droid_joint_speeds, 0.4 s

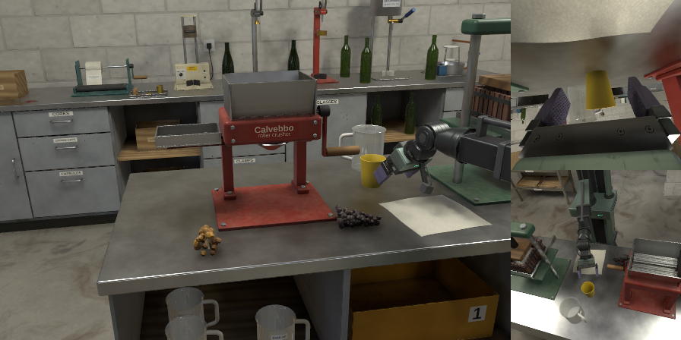R joints -18 81 81 0 -48 0, 699 213 66, 63 21 -75, -31 95 0, 94. Torso joints 592. Base. Camera -434 770 515, 93 -14 -34, -15 -99 -3

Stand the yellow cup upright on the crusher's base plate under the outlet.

[0.01, 0.079, 0.079, -0.03, -0.02, 0.02, 0.06, 0.003, 0.000, 0.000, 0.000]
